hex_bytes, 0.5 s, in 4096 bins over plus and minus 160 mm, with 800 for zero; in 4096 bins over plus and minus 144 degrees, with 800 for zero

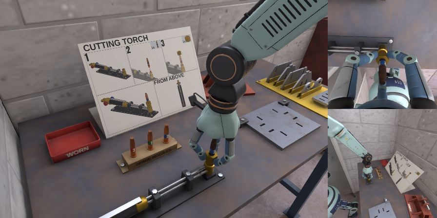R 129 416 390, 0 100 0, 100 0 7, 25, tips 0 -20 147, 18 11 148, -18 10 147. Base. Camera 497, 1 58 82, 100 -2 0

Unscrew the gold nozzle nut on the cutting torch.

7FA8057FE8007FE4EAF3180085B7C67507A47A88D179979F800800800
